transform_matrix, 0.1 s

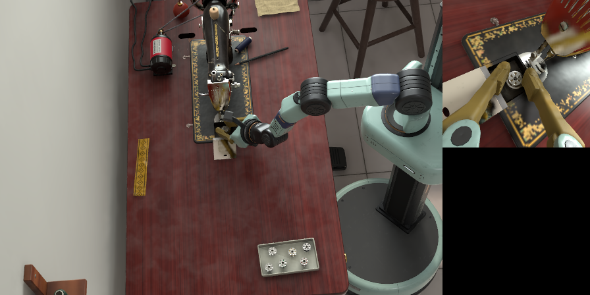R 280 -415 10, 6 -79 -61, -99 -10 4, 20. Camera 976 425 1773, -31 -39 -86, -69 72 -7
matrix: 0.091 -0.994 0.057 0.280 -0.608 -0.101 -0.788 -0.415 0.789 0.037 -0.613 0.010; gripper: 0.020

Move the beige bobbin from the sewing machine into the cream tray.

matrix: 0.093 -0.994 0.057 0.280 -0.613 -0.102 -0.784 -0.417 0.785 0.038 -0.618 0.006; gripper: 0.010
